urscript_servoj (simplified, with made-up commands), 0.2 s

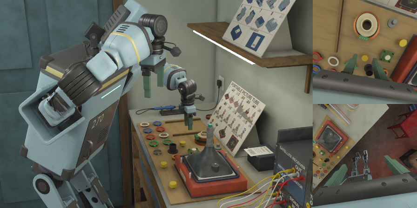R joints 148 37 -84 96 -56 112 -113, 403 -182 526, 0 0 -100, 0 -100 0, 110. L joints -12 90 15 122 -103 75 69, 344 460 123, 2 5 -100, 57 -82 -3, 44. Torso joints 452. Base. Camera 844 -1352 926, -33 88 -34, 94 34 -2
right: servoj([2.5783, 0.6488, -1.4735, 1.6777, -0.9722, 1.9624, -1.9641])
right: rq_move(0)
left: servoj([-0.2158, 1.5680, 0.2580, 2.1231, -1.8050, 1.3056, 1.1963])
left: rq_move(152)
set_torso([0.452])
set_base([0.000, 0.000, 0.0000])

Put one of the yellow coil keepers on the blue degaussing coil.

left: servoj([-0.0977, 1.4335, 0.1712, 2.1294, -1.8777, 1.3967, 1.1466])
set_base([0.000, 0.000, -0.0001])
